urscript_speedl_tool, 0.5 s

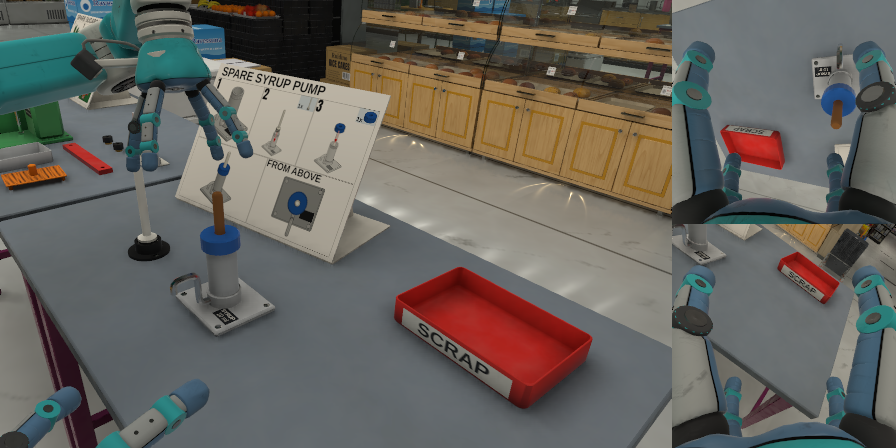R -102 269 193, 44 30 84, 78 34 -53, 126, tips 0 -73 123, 72 0 123, 0 72 123, -72 0 123. L -164 200 564, 16 94 -29, -95 23 21, 126, tips 0 73 123, 73 0 123, 0 -73 123, -73 0 123. Base. Camera 453, 2 45 89, 100 -4 0

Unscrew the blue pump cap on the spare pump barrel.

speedl(in_tool([0.000, 0.000, 0.000, 0.00, 0.00, 0.00]), a=5) # right
rq_move(0) # right
set_thumb([0.000, 0.000, 0.000]) # right
set_index([0.000, 0.000, 0.000]) # right
set_middle([0.000, 0.000, 0.000]) # right
set_ring([0.000, 0.000, 0.000]) # right
speedl(in_tool([-0.061, 0.007, -0.017, -0.31, -0.28, 0.24]), a=5) # left
rq_move(0) # left
set_thumb([0.000, 0.000, 0.000]) # left
set_index([0.000, 0.000, 0.000]) # left
set_middle([0.000, 0.000, 0.000]) # left
set_ring([0.000, 0.000, 0.000]) # left
set_base([0.000, 0.000, 0.000])
